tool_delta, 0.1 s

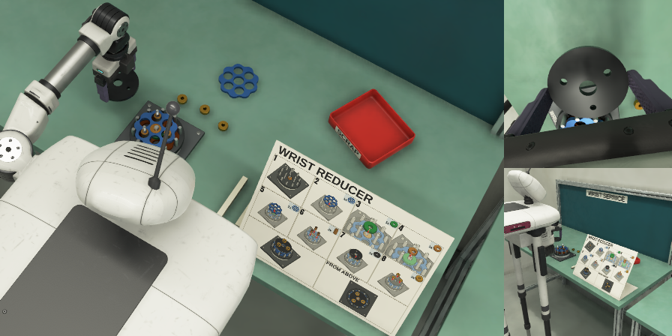R -197 1683 1138, 1 100 -1, 51 1 86, 99. Base. Camera 1791, 7 88 48, 100 -7 0

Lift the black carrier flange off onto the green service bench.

R527508540500501500490 B500500500
